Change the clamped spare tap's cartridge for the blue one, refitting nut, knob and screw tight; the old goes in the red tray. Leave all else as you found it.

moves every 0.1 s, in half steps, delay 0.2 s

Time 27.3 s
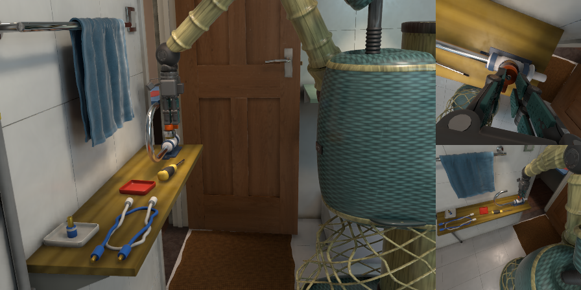C516 R457580633500600500509500600020e547450598

R503502495
R504500493
R504500493
R503500495500500500480
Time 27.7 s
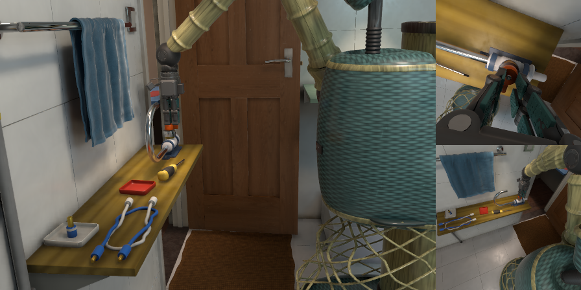C516 R458580632500600500509500600020e548450597

hold
hold
hold
R500500500500494500500
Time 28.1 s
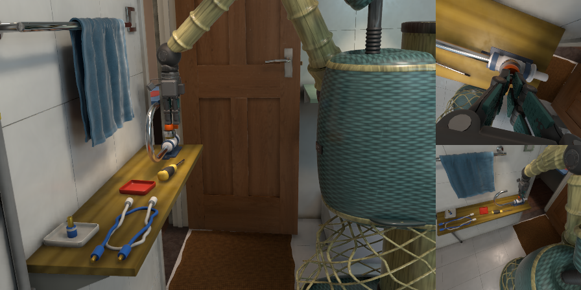C516 R458580632500600500509500600008e548450597

R501500502500474500500
R499500504500450500500
R498500509499422498500e506482584
R495500510499396498500e505482611
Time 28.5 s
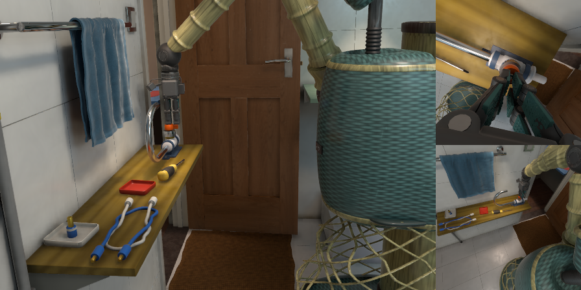C516 R458580632500600500496500600008e548449599

R492502509500386500500e503488620
R490502507500386500500e502494620
R487502504499386498500e497502620
R486504502499384498500e495512620
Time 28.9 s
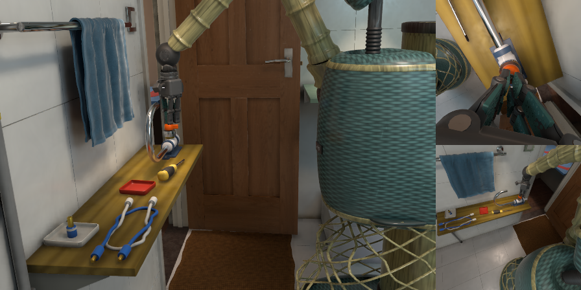C516 R457580635500600501427500569008e549446620

R485504498498384501500e495518618
R484504496498386499500e492526617
R485506492498386499500e487532614
R487506489498384499500e486538610
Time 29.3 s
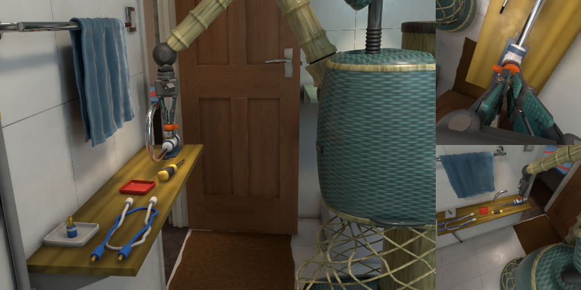C516 R454580636500600501401500488008e549447644

R488506487498384499500e484542604
R491506484498386499500e485548598
R493506481498388499500e485550592
R496506480498386499500e483554586
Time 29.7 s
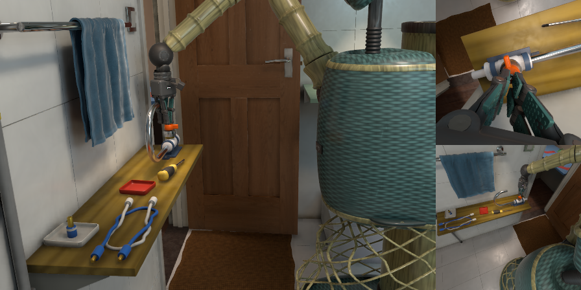C516 R451579634501600502446502416008e547455666

R498508480496386499500e484556582
R503508480496388499500e484556575
R505508482496386501500e486558573
R508508483496386499500e487560568
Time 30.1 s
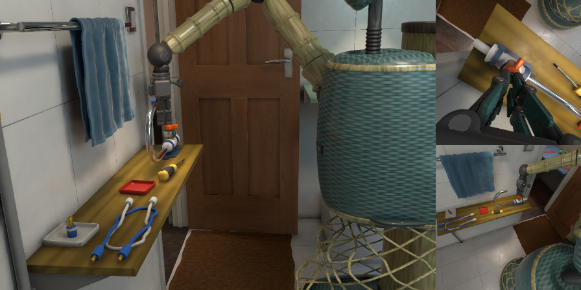C516 R451579631500600502539501408008e543468687

R510508485498386499500e487560564
R511508487498386499500e488558560
R512508490496388499500e491556555
R512508490496388499500e492556550
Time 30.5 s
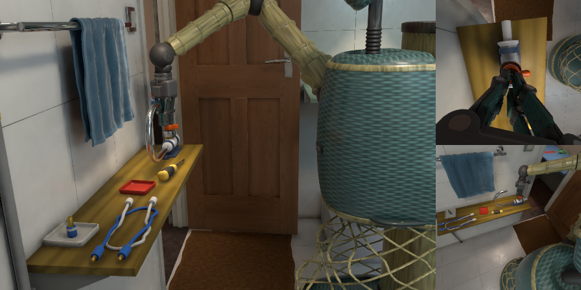C516 R453579629500600502596501471008e541479700

R511508495498390499500e493556548
R512508497497390497500e494554543
R510508499497392497500e495552539
R508508500497392497500e496548537
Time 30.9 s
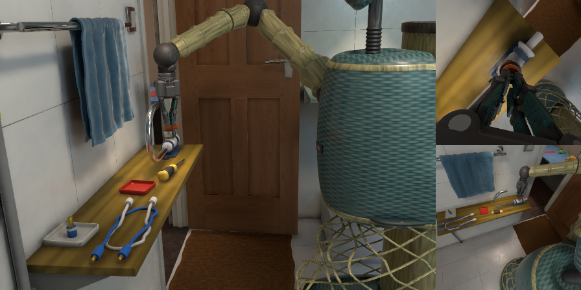C516 R456579629499600502591500542008e540487708

R505508503497394497500e495548533
R503508503497394497500e494546529
R501508504498394499500e493544525
R497508503499396498500e493538521
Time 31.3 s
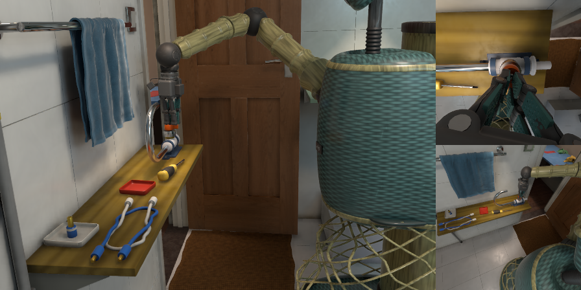C516 R458579632500600501533499594008e540496715

R496508501499402498500e492534517
R494508500499418498500e493528512
R495508497499440498500
R496508495499466498500
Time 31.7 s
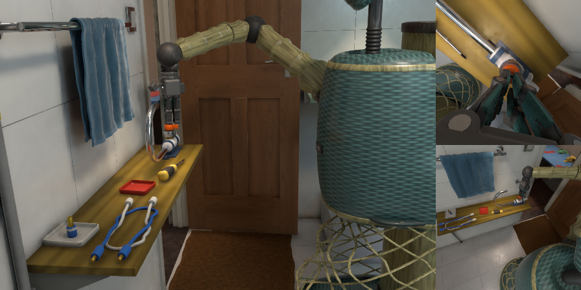C516 R458579635500600501455499589008e540505721

hold
hold
hold
R498504494
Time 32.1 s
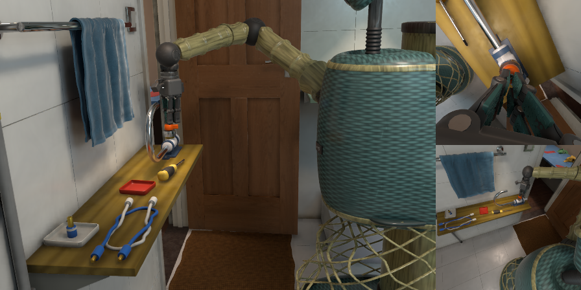C516 R457579635500600501443499582008e540506722

R499500498498498501510
R499500498498500501508
hold
hold
R501500498500502500500
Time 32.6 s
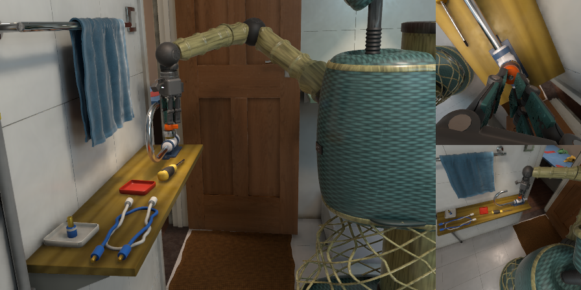C516 R457579635500600500443500582016e540507722

R503498497500522500500
R502496493500546500500
R504496491500572500500e501480489
R503496489500592500500e502474485
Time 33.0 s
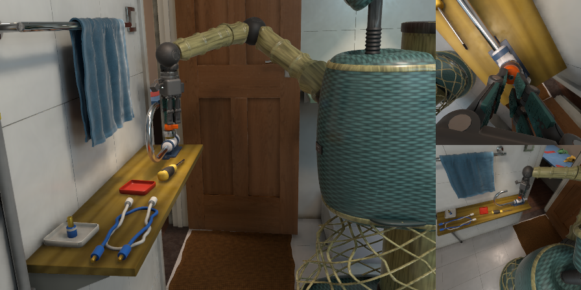C516 R458579634500600500458500591016e540505721

R501498487500600500500e501468481
R498498486500600500500e500464477
R496498487500602500500e501462475
R494500487500604500500e500460471
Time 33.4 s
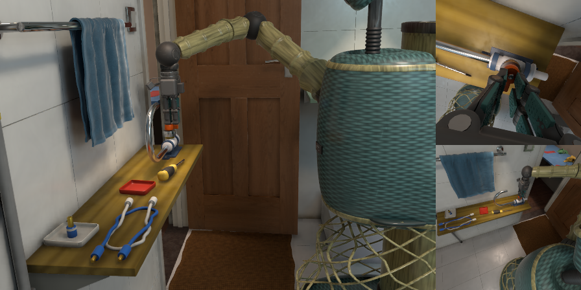C516 R458578632500600500530500596016e540498717

R490500488500606500500e501460468
R491498490500606500500e503458466
R490498493501606502500e504456463
R487498498501608502500e503454462
